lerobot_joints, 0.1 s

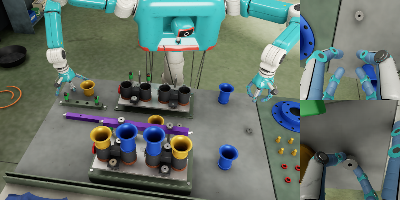R joints 61 106 -102 105 -70 49 -29, 268 -556 16, -8 15 -99, -89 -46 0, 21, tips 0 -18 122, 87 0 116, 0 16 122, -84 0 118. L joints 85 64 -82 93 -82 81 6, 502 297 147, -1 0 -100, 78 -63 -1, 34, tips 0 24 123, 25 0 123, 0 -24 123, -24 0 123. Torso joints 429. Base. Camera 1316 -193 916, -72 3 -69, 3 100 0
{"right_j1.pos": 61.3, "right_j2.pos": 106.1, "right_j3.pos": -101.9, "right_j4.pos": 105.3, "right_j5.pos": -69.5, "right_j6.pos": 49.3, "right_j7.pos": -28.9, "right_grip.pos": 17, "right_thumb_x.pos": 0.0, "right_thumb_y.pos": -17.9, "right_thumb_z.pos": 122.2, "right_index_x.pos": 87.1, "right_index_y.pos": 0.0, "right_index_z.pos": 115.9, "right_middle_x.pos": 0.0, "right_middle_y.pos": 16.4, "right_middle_z.pos": 122.4, "right_ring_x.pos": -84.4, "right_ring_y.pos": 0.0, "right_ring_z.pos": 117.7, "left_j1.pos": 84.9, "left_j2.pos": 63.9, "left_j3.pos": -81.8, "left_j4.pos": 92.7, "left_j5.pos": -82.1, "left_j6.pos": 81.5, "left_j7.pos": 6.3, "left_grip.pos": 27, "left_thumb_x.pos": 0.0, "left_thumb_y.pos": 24.1, "left_thumb_z.pos": 123.2, "left_index_x.pos": 24.6, "left_index_y.pos": 0.0, "left_index_z.pos": 123.2, "left_middle_x.pos": 0.0, "left_middle_y.pos": -23.6, "left_middle_z.pos": 122.9, "left_ring_x.pos": -23.6, "left_ring_y.pos": 0.0, "left_ring_z.pos": 123.0, "t1.pos": 428.7, "forward.pos": 0.0, "left.pos": 0.0, "turn_left.pos": 0.0}

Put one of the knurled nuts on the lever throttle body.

{"right_j1.pos": 62.1, "right_j2.pos": 107.5, "right_j3.pos": -101.0, "right_j4.pos": 106.5, "right_j5.pos": -69.5, "right_j6.pos": 51.1, "right_j7.pos": -28.5, "right_grip.pos": 5, "right_thumb_x.pos": 0.0, "right_thumb_y.pos": -8.9, "right_thumb_z.pos": 118.2, "right_index_x.pos": 82.0, "right_index_y.pos": 0.0, "right_index_z.pos": 119.2, "right_middle_x.pos": 0.0, "right_middle_y.pos": 2.3, "right_middle_z.pos": 115.4, "right_ring_x.pos": -80.4, "right_ring_y.pos": 0.0, "right_ring_z.pos": 119.6, "left_j1.pos": 84.9, "left_j2.pos": 64.0, "left_j3.pos": -81.8, "left_j4.pos": 92.7, "left_j5.pos": -82.1, "left_j6.pos": 81.5, "left_j7.pos": 6.2, "left_grip.pos": 27, "left_thumb_x.pos": 0.0, "left_thumb_y.pos": 23.9, "left_thumb_z.pos": 122.9, "left_index_x.pos": 25.0, "left_index_y.pos": 0.0, "left_index_z.pos": 123.5, "left_middle_x.pos": 0.0, "left_middle_y.pos": -23.4, "left_middle_z.pos": 122.1, "left_ring_x.pos": -23.6, "left_ring_y.pos": 0.0, "left_ring_z.pos": 122.7, "t1.pos": 428.7, "forward.pos": 0.0, "left.pos": 0.0, "turn_left.pos": 0.0}
